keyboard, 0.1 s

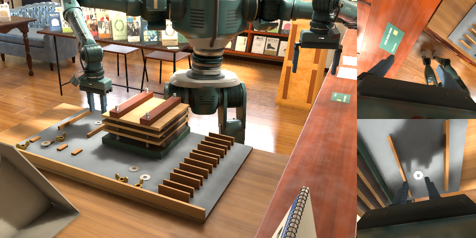R -285 533 1239, 1 100 3, -90 0 44, 42. L 440 339 1138, 0 100 0, -99 0 13, 110. Base. Camera 603, 1 42 91, 100 -2 0

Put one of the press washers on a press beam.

R> f1 w1
